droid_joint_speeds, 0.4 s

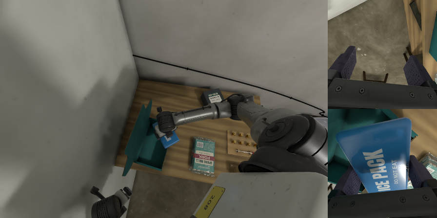R joints 12 40 -51 115 34 -89 74, 327 -203 154, 0 0 -100, -34 -94 0, 90. L joints -14 14 -23 122 7 -103 27, 270 170 159, 0 0 -100, 0 -100 0, 94. Torso joints 611. Base. Head -49 66. Camera 199 -45 917, 27 -31 -91, -75 -66 0

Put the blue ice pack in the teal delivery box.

[-0.19, -0.44, 0.09, 0.01, -0.38, -0.29, 1.03, 0.15, 0.00, 0.00, 0.00, 0.00, 0.00, 0.00, 0.00, 0.00, 0.000, 0.000, 0.000, 0.000, 0.00, 0.00]
